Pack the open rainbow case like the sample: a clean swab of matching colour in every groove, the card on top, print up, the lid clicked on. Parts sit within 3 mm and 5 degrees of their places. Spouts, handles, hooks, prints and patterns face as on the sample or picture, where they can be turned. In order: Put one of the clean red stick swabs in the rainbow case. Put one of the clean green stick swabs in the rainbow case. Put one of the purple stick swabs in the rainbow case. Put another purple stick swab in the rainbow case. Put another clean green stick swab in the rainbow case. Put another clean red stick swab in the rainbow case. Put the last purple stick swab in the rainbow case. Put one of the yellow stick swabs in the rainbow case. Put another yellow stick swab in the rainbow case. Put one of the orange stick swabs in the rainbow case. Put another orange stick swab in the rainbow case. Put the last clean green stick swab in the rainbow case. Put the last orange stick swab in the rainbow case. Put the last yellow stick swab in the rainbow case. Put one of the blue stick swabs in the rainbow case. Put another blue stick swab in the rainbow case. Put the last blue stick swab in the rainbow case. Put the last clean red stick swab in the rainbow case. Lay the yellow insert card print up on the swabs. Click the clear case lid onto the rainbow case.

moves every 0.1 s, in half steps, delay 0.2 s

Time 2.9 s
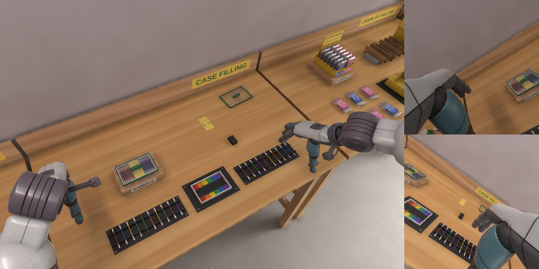C552 R588694388500600500447500585119t521486652i530630654m506630655e686600299 L419681339500600499553499415119t522514652i530370654m506370654e406685221

hold
B505500500
B517500500
B533500500
B547500500
B555500500
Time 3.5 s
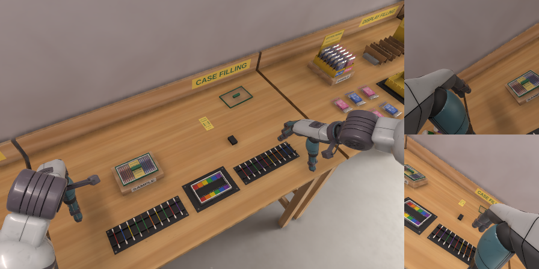C552 R586693390499600501447499585119t521486652i530630654m506630655e685600301 L417680341500600500553500415119t522514652i530370654m506370654e405685223

B556500500
B550500500
B538500500
B522500500
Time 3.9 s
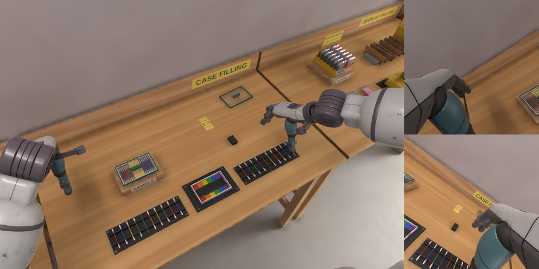C552 R573695411500600500447500585119t521486652i530630654m506630655e674600319 L404682362501600499553499415119t522514652i530370654m506370654e394685241

hold
hold
hold
hold
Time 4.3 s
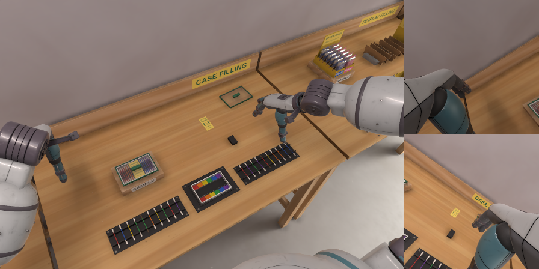C552 R569695418500600500447500585119t521486652i530630654m506630655e668600328 L400682369501600499553499415119t522514652i530370654m506370654e388685251

hold
hold
hold
hold
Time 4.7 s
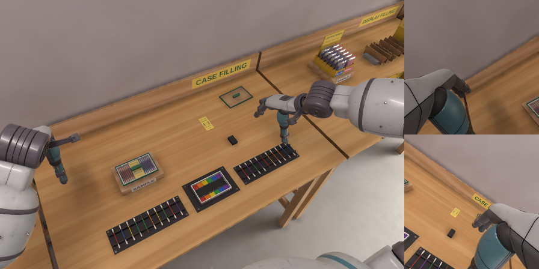C552 R569695417500600500447500585119t521486652i530630654m506630655e668600328 L400681368500600499553499415119t522514652i530370654m506370654e388685250

hold
hold
hold
Li499500500m500506500
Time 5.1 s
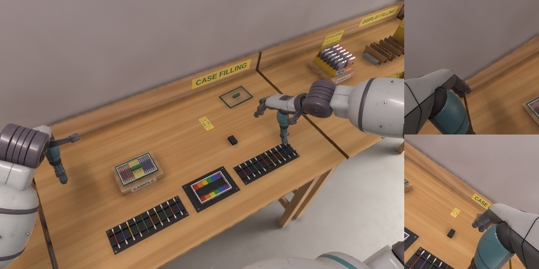C552 R570694417500600500447499585119t521486652i530630654m506630655e668600328 L401681368500600500553499415119t522514652i530370654m506370654e388685250

Li496500500m500535495
Li494500499m501565470
Li494500499m502561449
Li496500499m503534449
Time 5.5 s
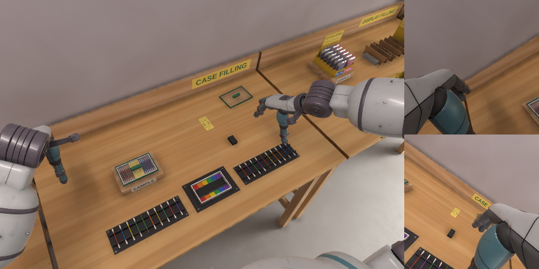C552 R569694417500600500447500585119t521486652i530630654m506630655e668600328 L400681368500600499553499415110t522514652i527371653m506396652e388685250

Lm502511470
hold
Lm500501496
hold
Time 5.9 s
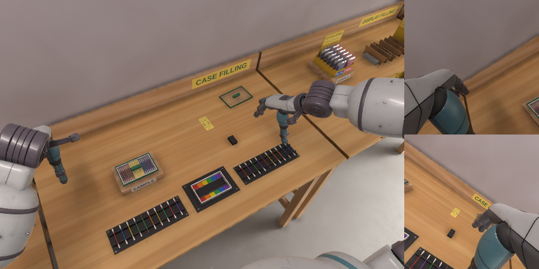C552 R569694417500600500447500585119t521486652i530630654m506630655e668600328 L400681368500600499553499415085t522514652i522371652m509445595e388685250

hold
Le498488493
Le496472486
Le493458475
Le494456477
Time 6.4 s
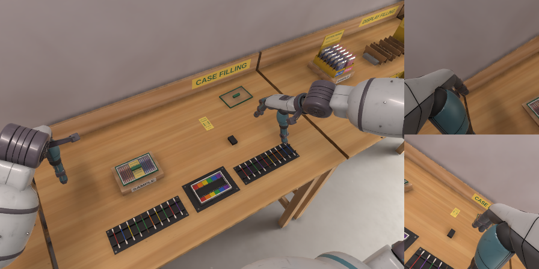C552 R569694417500600500447500585119t521486652i530630654m506630655e668600328 L401681368500600499553499415085t522514652i522371652m508446593e388684250

Le495458476
Le497460480
hold
hold
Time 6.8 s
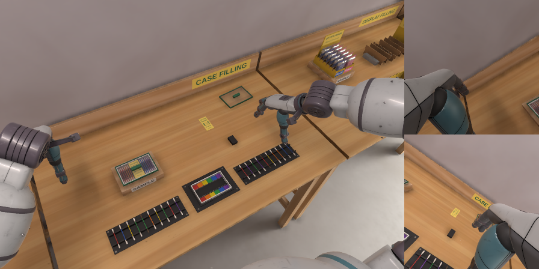C552 R569694417500600500447500585119t521486652i530630654m506630655e668600328 L401681368500600499553499415085t522514652i522371652m508446593e387676245

hold
hold
hold
hold
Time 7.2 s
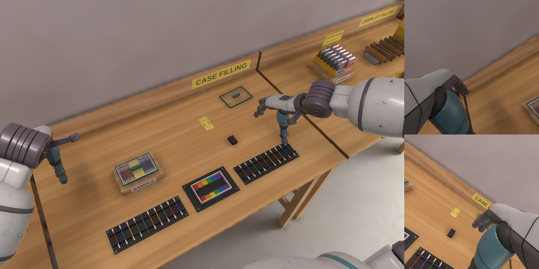C552 R569694417500600500447500585119t521486652i530630654m506630655e668600328 L400681368500600499553499415085t522514652i522371652m508446593e387673244

hold
Rm500499500
Ri497500500m500482500
Ri494500500m500450485
Ri493500499m502434457
Ri495500499m503449443
Rm503477458
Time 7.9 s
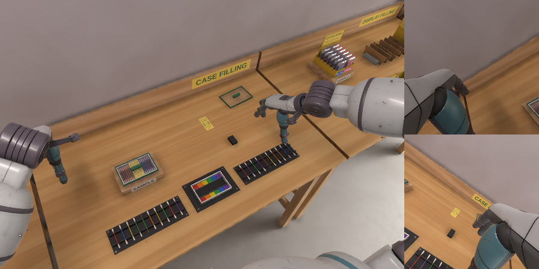C552 R569694417500600500447500585110t521486652i527629653m506605652e668600328 L400681368500600499553499415085t522514652i522371652m508446593e387673244

hold
Rm500499494
hold
hold
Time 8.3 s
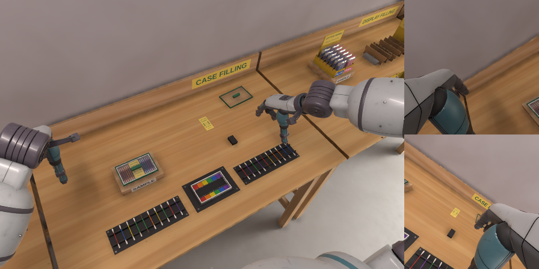C552 R569694417500600500447500585085t521486652i522629653m509554595e668600328 L400681368500600499553499415085t522514652i522371652m508446593e387673244

hold
R502500501
R506500502
R512500501
R516500503
R520500502
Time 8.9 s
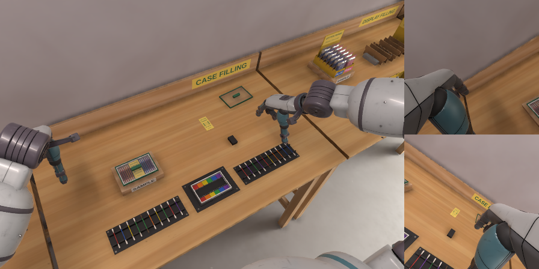C552 R570694417500600500447500585085t521486652i522629653m508554593e668600328 L400681368500600499553499415085t522514652i522371652m508446593e387673244

R524500503
R528500504
R532502503
R534504504498502501500
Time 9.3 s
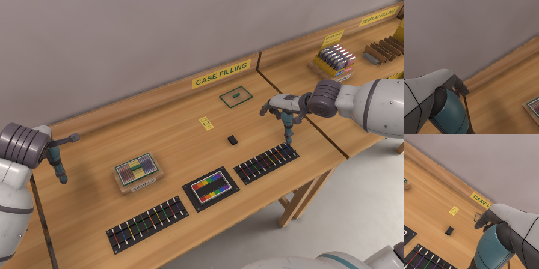C552 R574694418499600500447499585085t521486652i522629653m508554593e672603326 L400681368500600500553499415085t522514652i522371652m508446593e387673244

R537506502498500501500e532534489
R539508503e537538488 Le499494498
R541510502498498499500e537540488
R539510501498498501500e535538487
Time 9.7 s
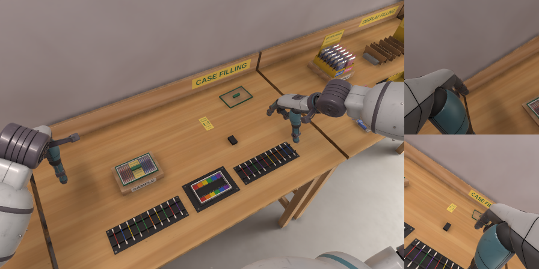C552 R581695418499600499447500585085t521486652i522629653m508554593e678608324 L400681368500600500553499415085t522514652i522371652m508446593e387673244

R540516499496496501500e534542489
R536520498496496501500e536546492
R534522497496494501500e535550494
R531524494495494503500e535554494
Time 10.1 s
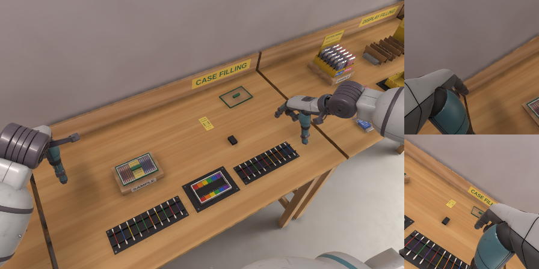C552 R589697418498600498445500584085t521486652i522629653m508554593e686617321 L400681368500600500553499415085t522514652i522371652m508446593e386672244

R529528494495492503500e532556497
R524530495495490503500e529560500
R519532493495488503500e526560503
R510534493495486503500e525564507
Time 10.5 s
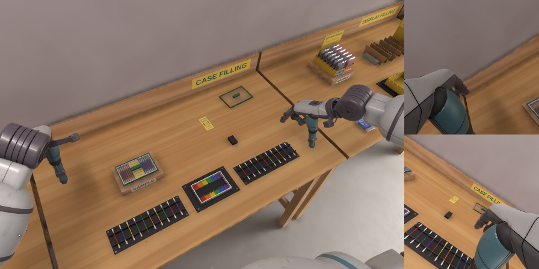C552 R596702417496600495441502581085t521486652i522629653m508554593e693628320 L400681368500600500553499415085t522514652i522371652m508446593e386672243

R505534491495484503500e522566511
R499536489495482503500e516568515
R493536490495480503500e513568518
R484536489494478505500e507566525
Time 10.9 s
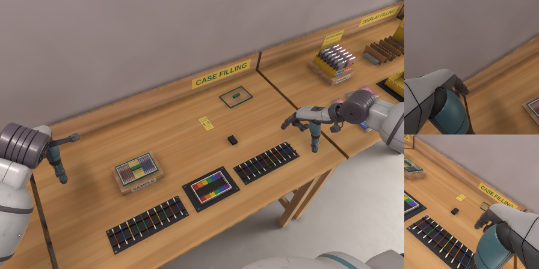C552 R598709416494599491434503575085t521486652i522629653m508554593e698641321 L400681368500600500553499415085t522514652i522371652m508446593e386672243

R480534490496478505500e505566524
R474534490497476503500e502566528
R468530489497474503500e497560532
R464528487499472504500e492554533
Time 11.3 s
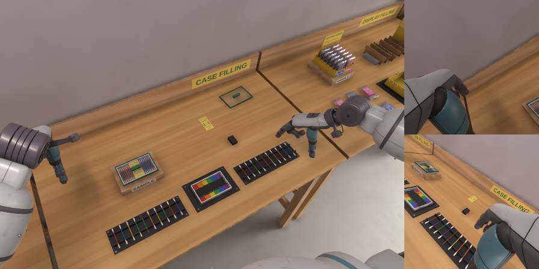C552 R596717413493599487423503564085t521486652i522629653m508554593e700655325 L400681368500600500553499415085t522514652i522371652m508446593e386672243

R462524489499472504500e487552538
R458524488499470504500e484552541
R455520489501470502500e479544544
R453516488501470502500e476538545
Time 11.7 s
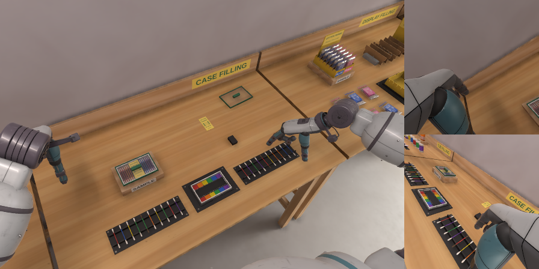C552 R589722411493599485412501547085t521486652i522629653m508554593e699667332 L400681368500600499553499415085t522514652i522371652m508446593e386672244

R451512488501470502500e474532545
R451508488503470503500e473528544
R453508488503468503500
R453504488503468503500
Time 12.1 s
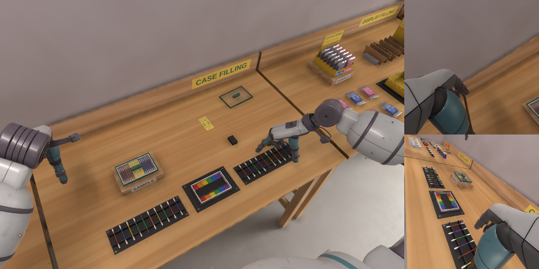C552 R579726408494599485404499527085t521486652i522629653m508554593e694675341 L400681368500600499553499415085t522514652i522371652m508446593e386672244

R453500488506470502500e471516544
R457500490506472502500e470506539 Le499496498
R459498490506472502500e472504538
R462496489504472499500e467502540
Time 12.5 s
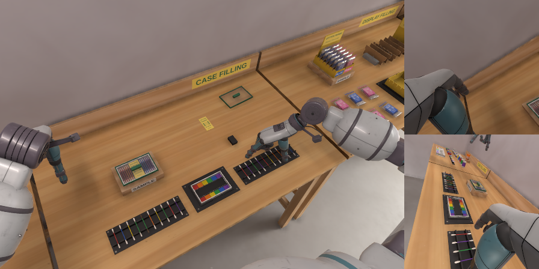C552 R570727406496599487400497504085t521486652i522629653m508554593e688680350 L400681368500600499553499415085t522514652i522371652m508446593e386672244

R462494489504474499500e468500537
R467494492506476500500e470496533
R469494491506478500500e476494526
R473492492504480499500e473490528
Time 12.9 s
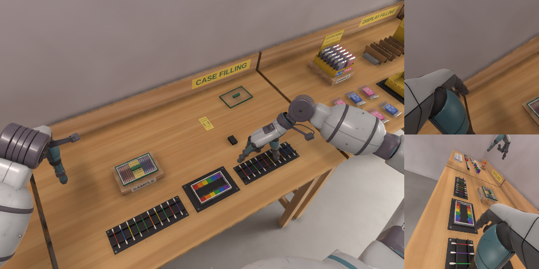C552 R562726404498599490401497484085t521486652i522629653m508554593e682680357 L400681368500600499553499415085t522514652i522371652m508446593e386672244

R475492493504480499500e474492526
R477494493504482499500e477492522
R480492496504484501500e483492516
R485494496504486501500e480492517
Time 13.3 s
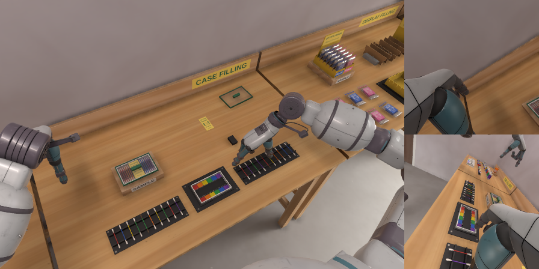C552 R556725402500600494405498469085t521486652i522629653m508554593e676678363 L401681368500600499553499415085t522514652i522371652m508446593e386672244

R487494496502488499500e483490516
R488496497502490499500
R490494499502492499500
R494498498502494501500
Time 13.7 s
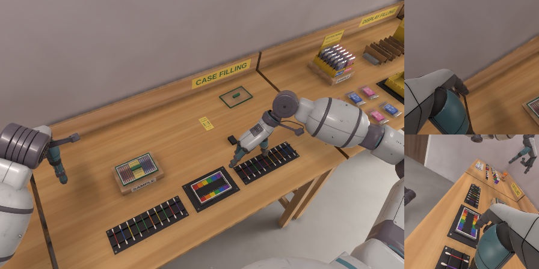C552 R552724401501600497409499459085t521486652i522629653m508554593e673677366 L401682368500600499553499415085t522514652i522371652m508446593e386673244

hold
R500500500500498500500
R500500500
hold
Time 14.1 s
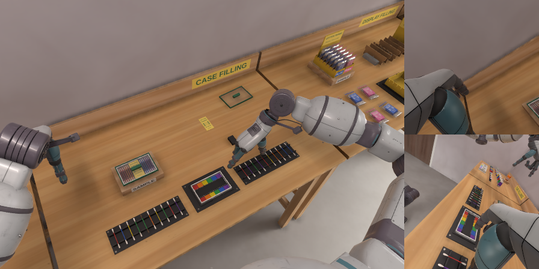C552 R551723401500600498411500455085t521486652i522629653m508554593e671676368 L400681368500600499553499415085t522514652i522371652m508446593e386673244

hold
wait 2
R500502500t500501500i499492502 L513504498500506500500t500499500i499509502
R500504500t500505501i500488502 L530508496500512500500t500496501i499513502
R500508500t500508501i500486501 L554514493500520500500t500493501i500514501
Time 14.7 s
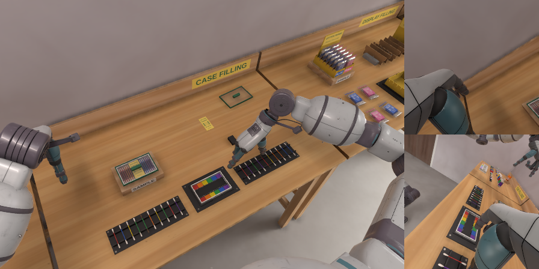C552 R551723401501600498411500455085t521486652i522629653m508554593e671676368 L400681368500600499553499415085t522514652i522371652m508446593e386673244

R500510500t500509501i500489500 L572518490500528500500t500490501i500511500e498508491
R501514498t500510500i500490500 L583524487500532500500t500489500i500510500e498512491
R501514498t500510500i500490499 L587528486501536498500t500489500i500510497e498514491
R500516500t499510500i500489493 L585536487499536498500t500490500i501511492
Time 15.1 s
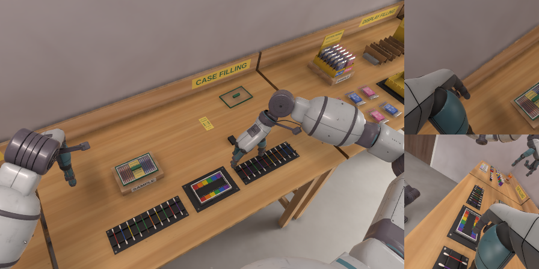C552 R551724401501600498411500455069t522494653i522613654m508554593e671676368 L410684367500600500541500409069t522506653i522388654m508446593e386674243

R499514502t499510500i501490487 L581536488499538498500t500490500i502510486
R499514502t500510497i502491484 L578538489499538498500t500491497i503509484
R500514500t502511490i503492488 L576540489501538498500t500490491i502508490
R500514500t503511484i502491494 L574542488501536498500t502489484i502509496
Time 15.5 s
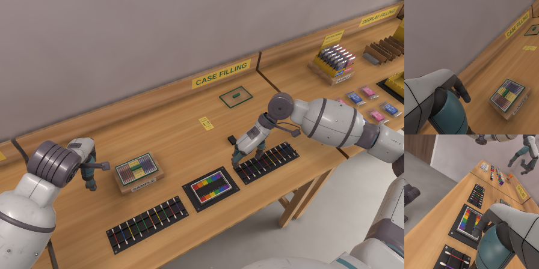C552 R551727401501600498411500455049t521507653i522598647m508554593e671677368 L428690364500600499516499401048t522493653i523403645m508446593e386678242

R501514498t502509484i501491499 L572544490499536498500t502490483i501510499e501524504
R500514500t501508490i501490500 L567548491499536498500t501491489i501510500e502522507
R500516500t500509496i501490500 L565550492499538498500t500491495i501510500
R500516500t500509499i501489500 L560552493499538498500t500491499
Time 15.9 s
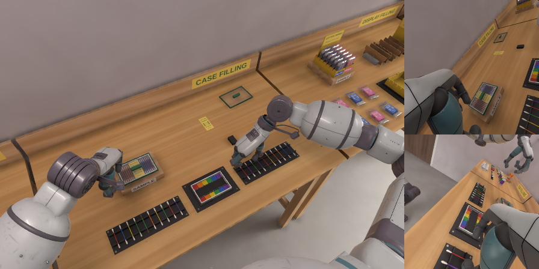C552 R551730401501600498411500455028t524522638i525586635m508554593e671677368 L444699362500600499490499400027t524478638i526415635m508446593e386683243

R500514500t500507499i501495500 L559554492501538498500i501505500
R500514500t500506500i500496500 L555556491501536498500t500493500i500504500
R500514500t500507500i500498500 L550560492501536498500t500492500i500503500
R500516500t500509500 L550562494499536498500t500490500
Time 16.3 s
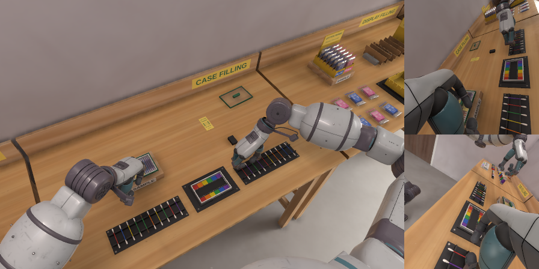C552 R551733401501600498411500455011t524533634i527574636m508554593e671678368 L457710360500600499463499407012t524467633i527425635m508446593e387690245

R500516500t500500499i500497499 L545564494498536499500t501499498i501505498m500500499e510532517
R500514500500502500500t501504496i502492496m500500497 L543566496500536500500t500502500i500501500m500500501e510532517
R500514500t500501500i500501500m500500501 L539568495501536498500t500500501i500499500m500500501e510536515
R500514500t500503501m500500501 L535566494499536498500t500496501
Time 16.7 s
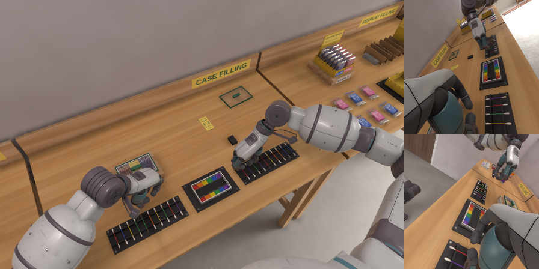C552 R551737401501600498411500455002t524540633i527572636m508554593e671679368 L467722358501600498441499420001t524458633i527429635m508446593e389697249

R500512500t500500501i499503501 L528560496500532500500t500496499i500502499m500500499
R500510500t501505498i501495498m500500497 L521548498500524500500t501492496i501508497m500501496
Rt500502500i500501500m500501500 L513534498501516498500t500499499i500501500m500500499
R500502500i500502501m500500501 L504516499t499500501i499496501m500500501
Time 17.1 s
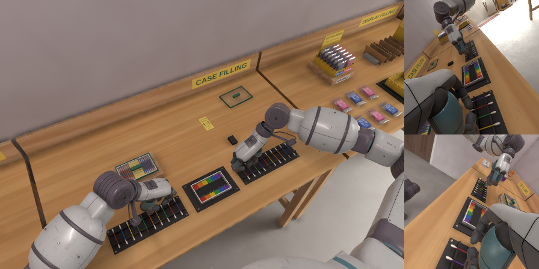C552 R551739401501600498410500456001t524542633i527572635m508554593e671680368 L474736357501600499422500437000t524457633i527428635m508446593e391705252

L501506498500502500500t499502502i499495502
L500498500
hold
hold
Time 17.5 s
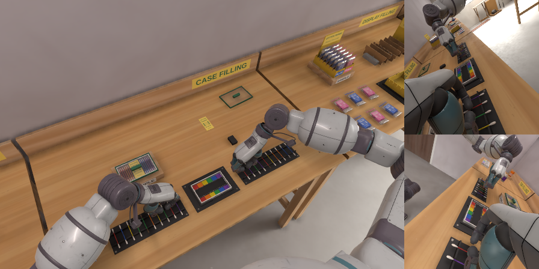C552 R551740401501600498410500456000t525544633i527572635m508554593e671680368 L476740357501600499418500443000t524455633i527428635m509446593e392708253

hold
R502512499
R502524499
R502530499
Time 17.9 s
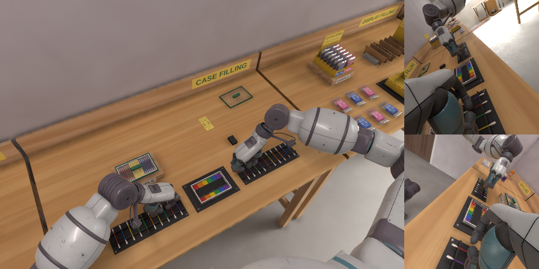C552 R551740401501600498410500456000t525544633i527572635m508554593e671680368 L476740357501600499418500443000t524456633i527428635m509446593e392707253

R500526500
R500520500
R500514500
hold
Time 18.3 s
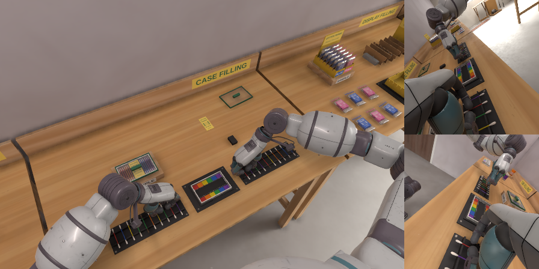C552 R551746401501600498410500456000t525544633i527572635m508554593e671681367 L476740357501600499418500443000t524456633i527428635m509446593e392707253

hold
Rt500501500i500498500
Rt499504500i500495500
hold
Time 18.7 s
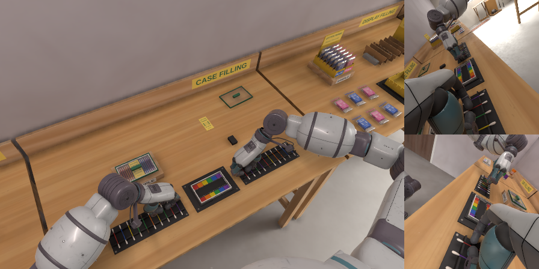C552 R551747401501600498410500456000t525544633i527572635m508554593e671682368 L476740357501600499418500443000t524456633i527428635m509446593e392707253

Rt500504500i501495500
Rt500504500i500497500
Ri500498500
Rt500500499i500498499m500500499
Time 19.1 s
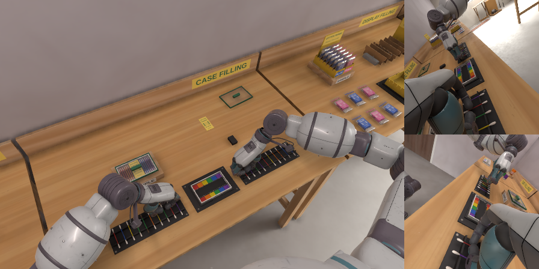C552 R551747401501600498410500456000t524549633i528567636m508554593e671682367 L476740357501600499418500443000t524456633i527428635m509446593e392707253

Rt501501499i501496498m500500497
Ri501497498m500499496
Rt501502499i501497499m500500496
R500498500i500497499m500500496
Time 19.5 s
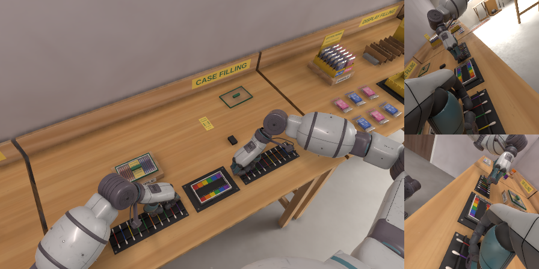C552 R551747401501600498410500456000t524549633i528565635m509554591e671682367 L476740357501600499418500443000t524456633i527428635m509446593e392707253

R500488500m500500497e500492500
R498478499t500503499m500500497e500488500
R488476492
R472482483t501505498i501496498m500501497
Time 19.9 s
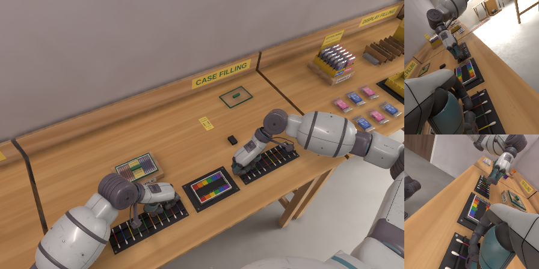C552 R551746401501600498410500456000t524549633i528564635m509554586e671681368 L476740357501600499418500443000t524456633i527428635m509446593e392707253

R450488473
R429490465t501506497i501495497m500500496
R413492456e451494538
R408496452m500501497e442492541
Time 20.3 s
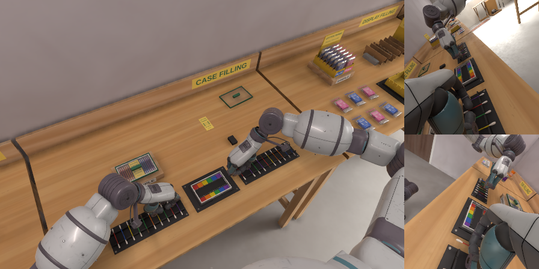C552 R544742397501600498410500456000t524549633i528565635m509555583e668680370 L476740357501600499418500443000t524456633i527428635m509446593e392707253

R406498450e436494542
R408500450e432498541
R412504451e431498538
R419506457e436500533
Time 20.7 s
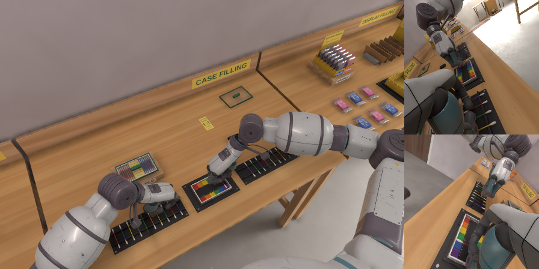C552 R525741387502600498410501456000t524549633i528565635m509556579e656679378 L476740357501600499418500443000t524456633i527428635m509446593e392707253

R439506467e449500525
R461506478
R482502491
R494500498
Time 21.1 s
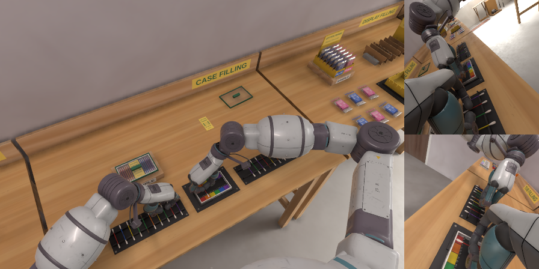C552 R510743379502600498410501456000t524549633i528565635m509556579e643679385 L476740357501600499418500443000t524456633i527428635m509446593e392707253

hold
hold
R499506502 L499516502
R499512504 L501532502
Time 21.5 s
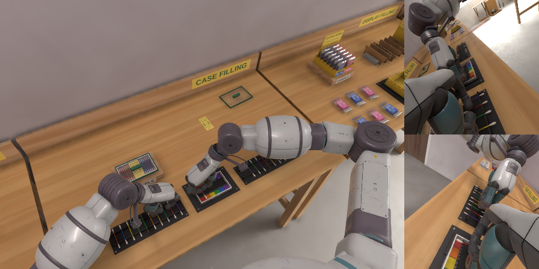C552 R508743378501600498410500456000t524549633i528565635m509556579e641679386 L476740357501600499418500443000t524456633i527428635m509446593e392708253

R498516506498500499500 L501540502
R499514504 L499534502e503508497
R499510502499500498500 L499526502
R500506500 L500516500
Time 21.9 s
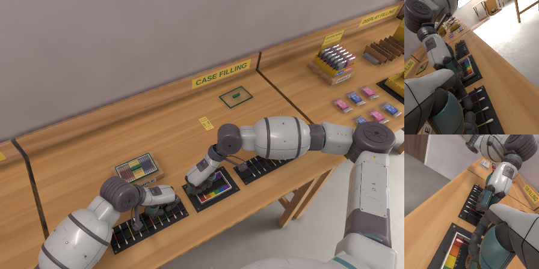C552 R508745379501600497410500456000t524549633i528565635m509556579e640680386 L476746357501600498418500443000t524456633i527428635m509446593e393710253

hold
hold
Lt500498500i500500501
Lt500495500i500504501
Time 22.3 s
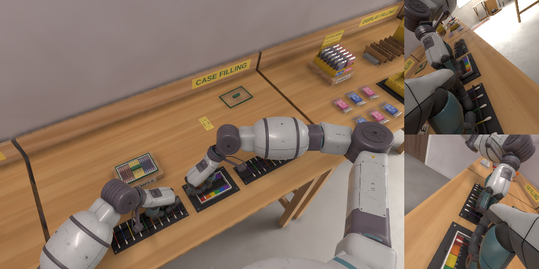C552 R508746379502600497410501456000t524549633i528565635m509556579e640680387 L476749357501600499418501443000t524456633i527429635m509446593e393711252

Lt500495500
Lt500496500i500504500
Rt501504498i501496498 Lt500501500i500501500
Rt500501499i500499499 Lt501498499i501502499m500500499
